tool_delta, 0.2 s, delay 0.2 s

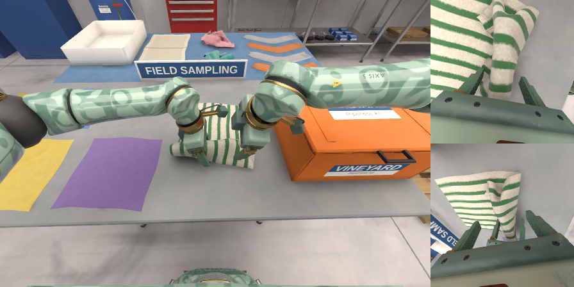R 61 352 299, -24 92 31, 0 32 -95, 98. L -29 436 313, 25 97 0, 1 0 -100, 77. Base. Head 0 52. Camera 471, 0 78 62, 100 0 0

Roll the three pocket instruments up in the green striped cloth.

R501507499503500499500 L500500508500500500499
